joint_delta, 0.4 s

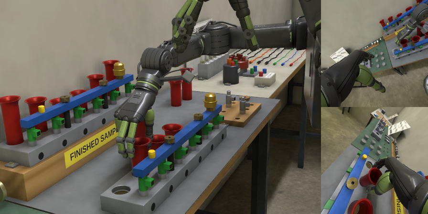R joints 87 2 -91 74 87 -47 0, 495 178 109, 3 6 -100, 32 95 7, 68, tips 15 5 125, 24 88 125, 6 88 125, -10 40 65, -21 38 58. L joints 123 85 -58 118 104 -115 36, 282 383 395, 0 0 -100, -100 0 0, 96, tips 15 12 123, 21 -106 124, 4 -106 125, -13 -107 122, -28 -104 102. Torso joints 415. Base. Camera 197 1100 519, 24 -92 -30, -97 -24 -4

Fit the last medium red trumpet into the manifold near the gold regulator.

R510500509502507489501501t500500500i500500500m500500500r500500500l500501502 B500500500
